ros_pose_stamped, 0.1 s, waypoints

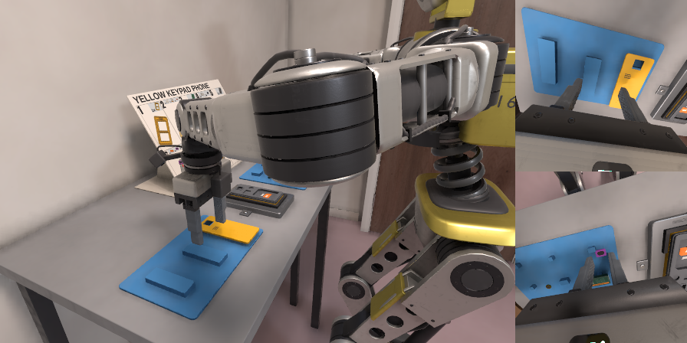R 345 -51 29, 0 0 -100, 8 100 0, 27. L 415 299 52, 0 0 -100, -9 -100 0, 66. Base. Camera 157 700 362, 33 -86 -39, -93 -35 -2
right_pose: {position: {x: 0.3452, y: -0.0510, z: 0.0288}, orientation: {x: -0.040, y: -0.999, z: 0.000, w: 0.001}}
right_gripper: {position: 0.0270}
left_pose: {position: {x: 0.4147, y: 0.2987, z: 0.0524}, orientation: {x: 0.999, y: -0.043, z: 0.001, w: 0.002}}
left_gripper: {position: 0.0664}
base: {forward: 0.0000, left: 0.0000, turn_left: 0.000}

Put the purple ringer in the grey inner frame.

right_pose: {position: {x: 0.3456, y: -0.0507, z: 0.0190}, orientation: {x: -0.040, y: -0.999, z: 0.000, w: 0.000}}
right_gripper: {position: 0.0284}
left_pose: {position: {x: 0.4138, y: 0.2990, z: 0.0524}, orientation: {x: 0.999, y: -0.041, z: -0.002, w: 0.002}}
base: {forward: 0.0002, left: 0.0000, turn_left: 0.000}
